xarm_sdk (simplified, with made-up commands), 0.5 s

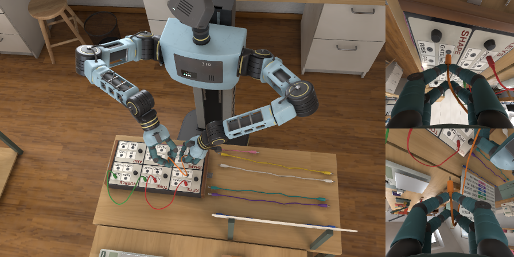R 546 10 291, 49 46 -74, -68 73 1, 1, tips 19 -7 131, 19 11 131, -19 6 130, -19 -5 130. L 440 23 107, 16 -54 -83, 96 30 0, 1, tips 18 5 131, 19 -12 131, -19 -6 130, -19 5 130. Base. Camera 965 296 1383, -45 -19 -87, -26 96 -8
right.set_servo_cartesian([545.8, 9.7, 291.1, 179.0, 42.2, -137.9])
right.set_gripper_position(11)
right.move_thumb(18.5, -7.0, 130.6)
right.move_index(18.6, 10.7, 130.9)
right.move_middle(-18.6, 5.9, 130.2)
right.move_ring(-18.6, -5.4, 130.0)
left.set_servo_cartesian([440.4, 23.5, 107.0, -179.8, 34.2, 107.3])
left.set_gripper_position(10)
left.move_thumb(18.3, 5.5, 130.9)
left.move_index(18.6, -12.0, 130.9)
left.move_middle(-18.6, -6.2, 130.1)
left.move_ring(-18.6, 5.2, 130.2)
base.move(0.0, 0.0, 0.0)

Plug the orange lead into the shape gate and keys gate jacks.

right.set_servo_cartesian([545.8, 10.0, 291.1, 179.0, 42.2, -137.9])
right.set_gripper_position(0)
right.move_thumb(18.5, 2.1, 126.7)
right.move_index(18.6, -3.5, 124.9)
right.move_middle(-18.6, -5.4, 124.4)
right.move_ring(-18.6, 5.2, 124.5)
left.set_servo_cartesian([440.4, 24.4, 98.8, -179.9, 34.1, 107.3])
left.set_gripper_position(0)
left.move_thumb(18.3, -3.7, 126.5)
left.move_index(18.6, 1.8, 125.1)
left.move_middle(-18.6, 4.9, 124.4)
left.move_ring(-18.6, -5.6, 124.6)
